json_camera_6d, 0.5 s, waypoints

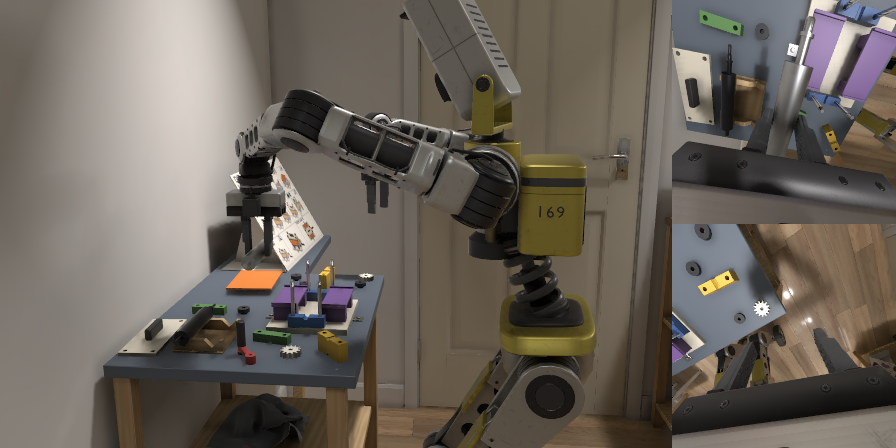R 109 -47 1735, 3 98 21, 42 -20 88, 75. L -158 52 1363, 2 98 21, 99 1 -15, 29. Base. Camera 511, -2 -98 -21
{"right": {"position": [0.109, -0.047, 1.735], "rotation": [-0.906, -0.066, 0.418, 0.422, -0.204, 0.883], "gripper": 0.075}, "left": {"position": [-0.158, 0.052, 1.363], "rotation": [0.147, -0.212, 0.966, 0.989, 0.012, -0.148], "gripper": 0.029}, "base": [0.000, 0.000, 0.000]}

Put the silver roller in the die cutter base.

{"right": {"position": [0.109, -0.047, 1.735], "rotation": [-0.906, -0.067, 0.417, 0.422, -0.203, 0.884], "gripper": 0.075}, "left": {"position": [-0.066, 0.052, 1.424], "rotation": [0.147, -0.214, 0.966, 0.989, 0.011, -0.148], "gripper": 0.000}, "base": [0.000, 0.000, 0.000]}
